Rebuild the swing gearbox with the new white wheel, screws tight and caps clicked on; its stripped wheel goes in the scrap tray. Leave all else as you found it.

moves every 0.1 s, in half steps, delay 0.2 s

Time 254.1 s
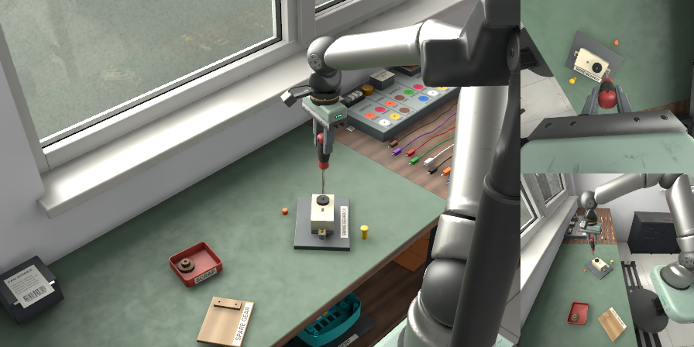C538 R523709542499600499436500577029e589626484

R500500500500466500500
hold
hold
hold
R499500498
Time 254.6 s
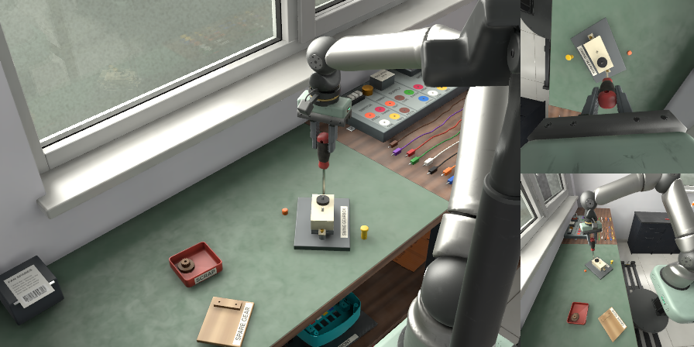C538 R523709542499600498411500545029e591629486

R497502499
R498508501
R500512500500504500500
R500508500501524502500
R500506500501550502500e493492494
R498506501500580500500
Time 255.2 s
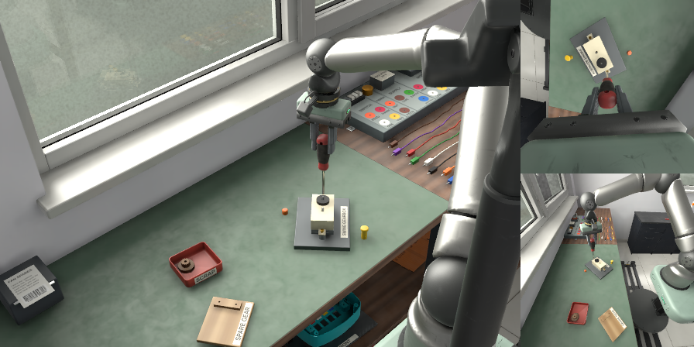C538 R523710542499600499415500552029e590628486

R498506501500602500500
R500506500500612500500
R500506500500614500500e470474480
R500506500500614500500
R500506500498614501500
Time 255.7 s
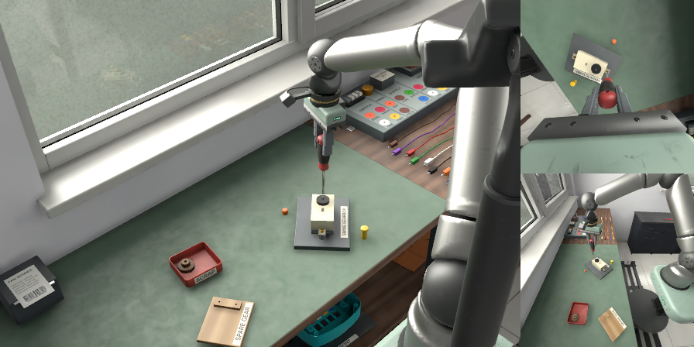C538 R523710542498600500481500598029e583621480

R500506500498614501500
R499506498500614500500e466482486
R499506498500614500500
R500506500498616501500
R500506500498614501500
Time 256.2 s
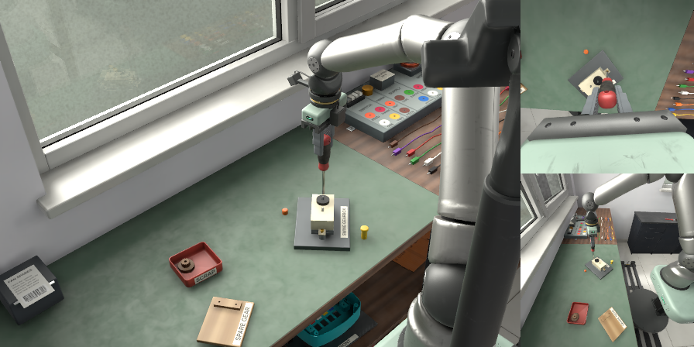C538 R523710542499600503578499563029e573615475

R499506498498614501500e472494490
R501506497498614501500
R499506498499614503500
R498506496498614501500
R498506496498614501500e474498495
